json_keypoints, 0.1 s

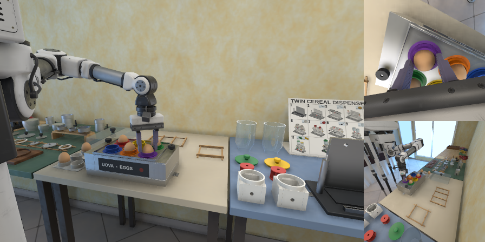R 559 -173 117, 0 0 -100, -61 79 0, 46. Base. Camera -29 -446 370, 94 23 -23, 24 -97 1
{"arm": {"points": [558.3, -172.7, 236.9, 578.6, -199.2, 117.0, 538.5, -146.7, 116.8]}, "base": [0.0, 0.0, 0.000]}

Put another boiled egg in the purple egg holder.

{"arm": {"points": [558.3, -172.7, 237.0, 581.8, -203.4, 117.2, 535.3, -142.6, 116.9]}, "base": [0.1, 0.0, 0.000]}
